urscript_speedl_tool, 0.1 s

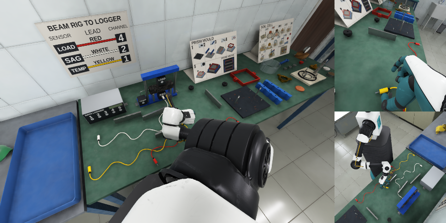R 93 638 465, -11 92 37, 95 0 30, 40, tips 15 9 115, 15 85 116, 6 44 74, -10 41 66, -21 39 60. Base. Head -55 51. Camera 703, 0 78 63, 100 0 0

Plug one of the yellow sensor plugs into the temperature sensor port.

speedl(in_tool([0.000, 0.018, 0.063, -0.04, -0.46, 0.18]), a=5)
rq_move(148)
set_thumb([0.000, 0.000, 0.000])
set_index([0.000, 0.000, 0.000])
set_middle([0.000, 0.000, 0.000])
set_ring([0.000, 0.000, 0.000])
set_little([0.000, 0.000, 0.000])
set_base([0.000, 0.000, 0.00])
set_head([0.00, 0.00])
